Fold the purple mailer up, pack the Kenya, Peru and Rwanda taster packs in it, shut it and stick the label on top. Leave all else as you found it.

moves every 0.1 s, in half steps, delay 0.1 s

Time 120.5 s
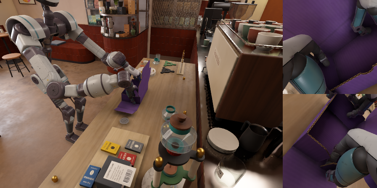C535 R486672463516597482533511594026t518552651i529568651m501628650e365639446 L486663515506599513403503524051t521492653i522396655m508446591e411650614

L509510507485496506500
L507516507493492505500
L507520507500490504500
L509522507501488504500
L509524507501490504500
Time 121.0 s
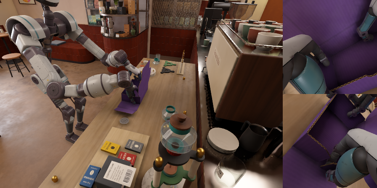C535 R486672463516597482533511594026t518552651i529568651m501628650e365639446 L486664516503600503402502520051t521492653i523395655m508446591e409652615

L509528507502492502500
L507534509502494502500
L507542509
L507550509
L505558509
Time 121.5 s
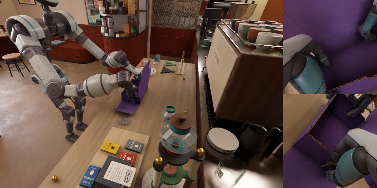C535 R486672462516597482533511594026t518552651i529568651m501629650e365639446 L486665516504600503402504517051t520493653i523396655m508446591e409653615

L505558509
hold
hold
L507544509500498514500
L509534509
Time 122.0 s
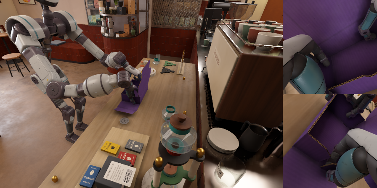C535 R486672462516597482534511593026t517552651i529568651m501628650e365639446 L486666516507600503402506517052t520493653i522396655m508445592e408654615

L509526507500500514500
L509516505501500512500
L507508505499502510500
L507502505499500508500
L507504507499494506500
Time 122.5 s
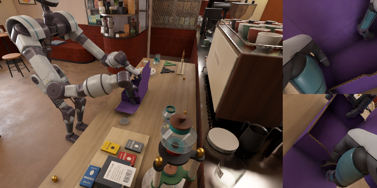C535 R486672462516597483533511594026t518552651i529568651m501628650e365639446 L486665516504600503402503520051t521492653i522395655m508446591e409653615

L509510507500486504500
L507518507500486504500
L507526505e496502500
L507534507501494504500e496502503
L505542507
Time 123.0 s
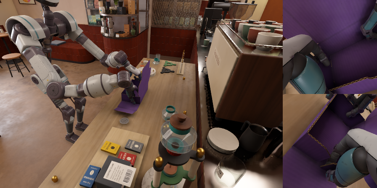C535 R486672462516597482533512594026t518552651i529568651m501629650e365639446 L486665517502600503401502514051t520492653i523396655m508446591e409653614

L505550507
L503560506
L505560509
hold
hold
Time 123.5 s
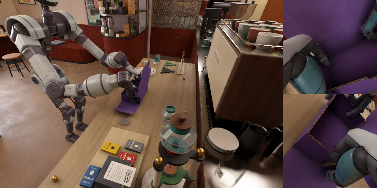C535 R486672462516597482534512593026t517552651i529568651m501629650e365639446 L486666517505600503401505514052t520493653i523396655m508445589e408653615

L505550507501498510500
L503538504501502510500
L506528503501504510500
L506518501501504510500
L506508499501504508500
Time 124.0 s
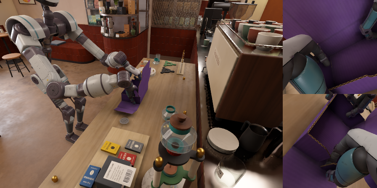C535 R486672463516597482533511594026t517552651i529568651m501628650e365639446 L486666517504600503402504517052t521493653i523396655m509445590e409653615

L506500499
L506504503500494504500
L507510507500484504500
L507518507500484504500
L507526507501488504500
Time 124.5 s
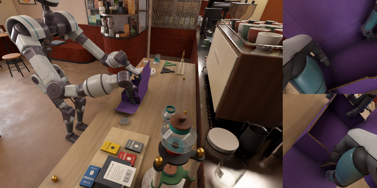C535 R486672462516597482533511594026t518552651i529568651m501629650e365639446 L486665517502600502401502513051t520492653i524395655m508446591e408653614

L507536509
L505546509e493508507
L505558511
L505566511
L505568511
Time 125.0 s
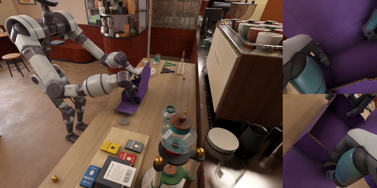C535 R486672462516597482534512593026t517552651i529568651m501629650e365639446 L486666517505600503401505512052t520494653i524397655m508445589e408653614

hold
hold
L505556509504498513500
L505544509506502513500
L507532507506504513500
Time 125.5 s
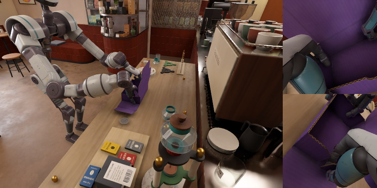C535 R486672462516597482534511593026t517552651i529568651m501629650e365639446 L486666517505600505401505513053t521493653i524396655m509445589e409653614

L507522505507506511500
L508510503507508509500
L508502501507508507500
L508508503505502507500
L508518503
